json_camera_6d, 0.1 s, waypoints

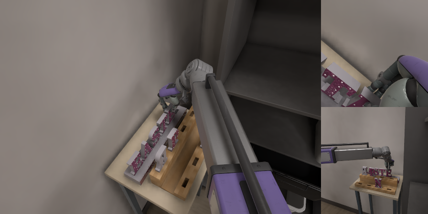R 32 6 779, 8 69 72, -88 -30 38, 11, tips 14 34 122, 23 60 122, 6 60 123, -8 29 65, -17 31 57. Base. Camera 673, -7 -70 -71
{"arm": {"position": [0.032, 0.006, 0.779], "rotation": [-0.473, 0.661, -0.583, -0.878, -0.296, 0.376], "gripper": 0.011, "thumb": [0.014, 0.034, 0.122], "index": [0.023, 0.060, 0.122], "middle": [0.006, 0.060, 0.123], "ring": [-0.008, 0.029, 0.065], "little": [-0.017, 0.031, 0.057]}, "base": [0.000, 0.000, 0.000]}

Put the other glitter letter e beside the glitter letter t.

{"arm": {"position": [0.032, 0.006, 0.780], "rotation": [-0.477, 0.654, -0.588, -0.876, -0.298, 0.379], "gripper": 0.000, "thumb": [0.015, 0.049, 0.116], "index": [0.022, 0.055, 0.121], "middle": [0.005, 0.051, 0.120], "ring": [-0.008, 0.029, 0.064], "little": [-0.016, 0.031, 0.057]}, "base": [0.000, 0.000, 0.000]}
